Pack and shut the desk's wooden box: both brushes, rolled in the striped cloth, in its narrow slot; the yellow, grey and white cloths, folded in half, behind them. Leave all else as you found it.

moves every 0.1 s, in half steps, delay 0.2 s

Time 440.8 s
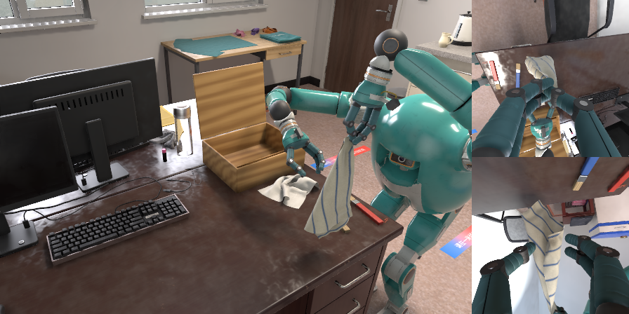C530 R562651489536553423590499543046t500468646i512531647m488531647e550636606 L578605456477597491410475464000t500498643i512497647m488496647e649588436

R502504498498500500500t500501500i500499500m500499500 L500500498498530500500e506500492
R502504498498500500500 L500500498498528500500
R501504496498500498500 L500498498500528500500
R501504496498500498500 L498500498500530500500
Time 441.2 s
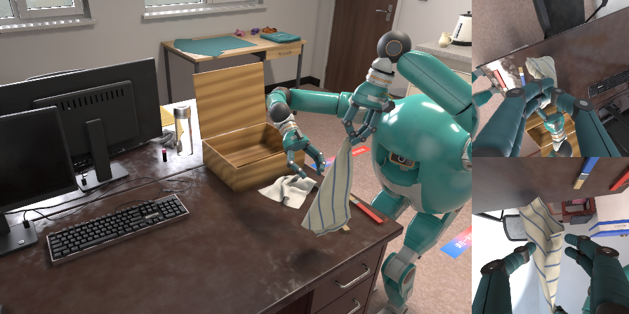C530 R562651489537552423590500543044t500469646i512530647m488531647e550636606 L578605456476597496404475486000t500498643i512497647m488496647e650589435

R501502496498500498500m500499500 L498500498500530500500
R501502496498500498500 L500500498500530500500
R501504496 L500500498500530500500
R502504498498500498500 L498500498500528500500
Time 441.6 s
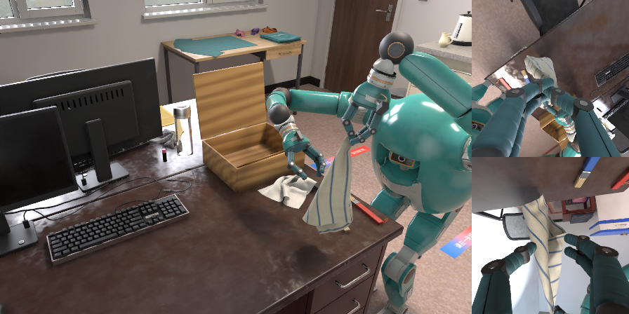C530 R562652488537550422590500543043t500470646i512529647m488530647e550637605 L577605456475597502403475507000t500498643i512497647m488496647e650590434

R503504497t500501500i500499500m500499500 L498500500500528500500
R501502496498500500500 L500500500500530500500
R501502496498500500500 L500500498500530500500
R501504496498500498500 L498500498500530500500e501496504
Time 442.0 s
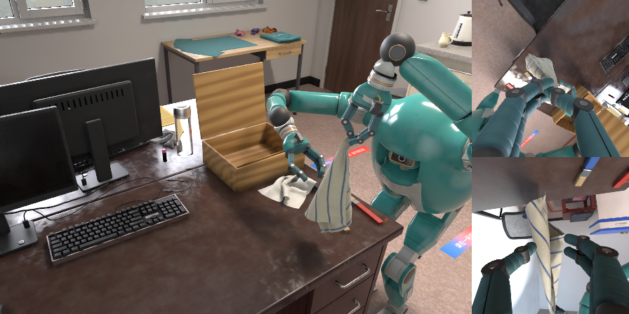C530 R563653487538548421590499543043t500470646i512529647m488529647e550639605 L577605456476597507407475528000t500498643i512497647m488496647e649592433

R502504498498500498500t500501500i500499500m500499500 L498500498498528500500
R502502498498500498500 L500500498498524500500
R502502498 L500500498500522500500
L500500498500516500500
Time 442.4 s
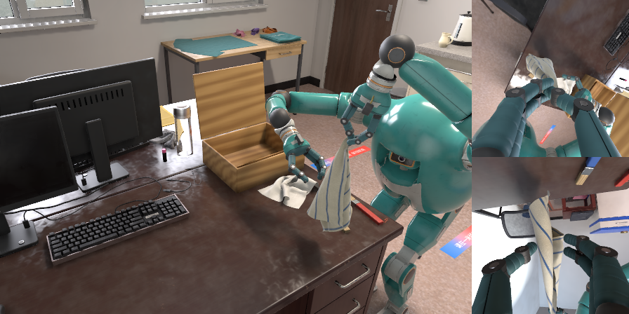C530 R563653486538547420590500543041t500470646i512529647m488528647e550640605 L577605455479597512416475549000t500498643i512497647m488496647e649591434

R500502498 L500500500500510500500
L500500500500506500500
hold
hold
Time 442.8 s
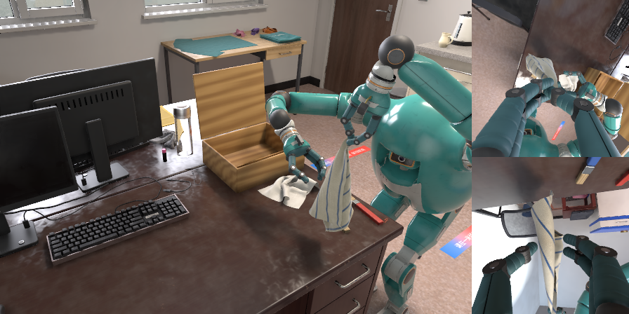C530 R563654485538546420590499543040t500471646i512528647m488528647e550640605 L577605455480597515423475559000t500498643i512497647m488496647e648592434

R500498500498500500500
hold
hold
hold
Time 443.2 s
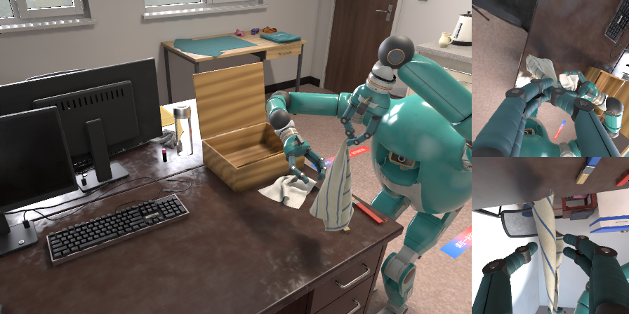C530 R563654485538546420590500543040t500471646i512528647m488528647e550640605 L577605455480597515424475560000t500498643i512497647m488496647e648592434

hold
hold
hold
hold
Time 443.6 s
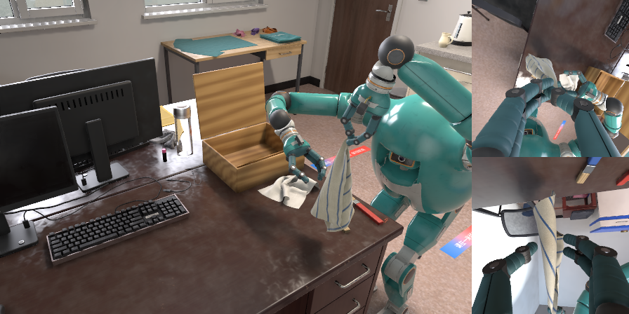C530 R563654485538546420590500543040t500471646i512528647m488528647e550641605 L577605455480597515424475560000t500498643i512497647m488496647e648592434

hold
hold
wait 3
R502500500500502500500 L498500500500496500500
R502500502 L498500500502490500500
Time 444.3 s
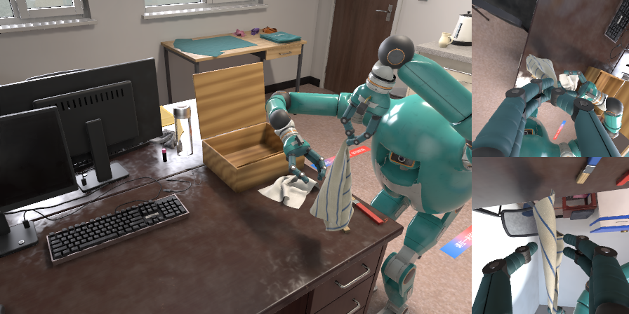C530 R563654485538546420590500543040t500471646i512528647m488528647e550641605 L577605455480597515424475560000t500498643i512497647m488496647e648592434

R502500502500504500500e502488508 L498500500502484500500e506494501
R505502503502506500500 L496500499502478500500
R505500503502508500500 L496500499504472499500
R507500503500508500500 L496500499504468501500
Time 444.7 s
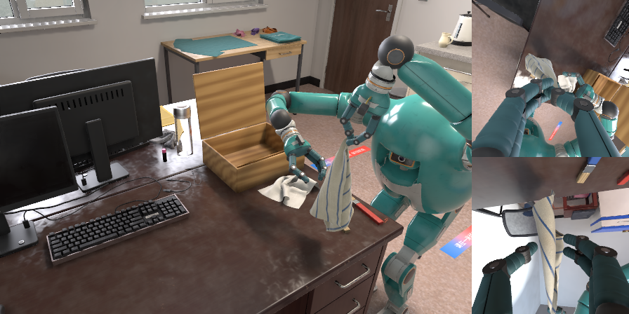C530 R563654486537546419591500541040t500471646i512528647m488528647e550639606 L576605455480597514419475554000t500498643i512497647m488496647e648591434

R505502503500508500500 L496500499504468501500
R507502503500508500500 L496498499506468499500
R507500503500508500500 L494500499506468499500
R505500503500508500500 L494500499504466499500
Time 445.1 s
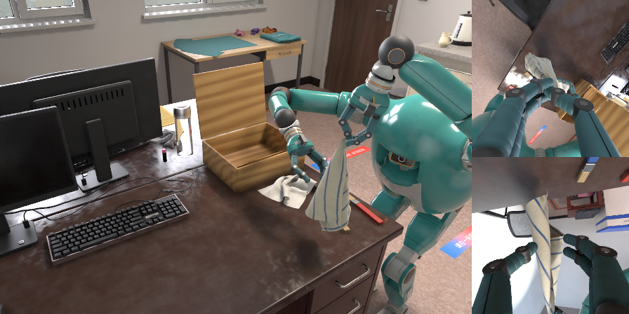C530 R565654486532546417593500536040t500471646i512528647m488528647e551637608 L575605455476596512409474533000t500497643i512497647m488496647e649591434

R507502503502508500500 L494500499504466499500
R507502503502508500500 L494500501504468499500
R507500503500508500500 L494500499504468499500
R505500503500508500500 L496500499504466501500
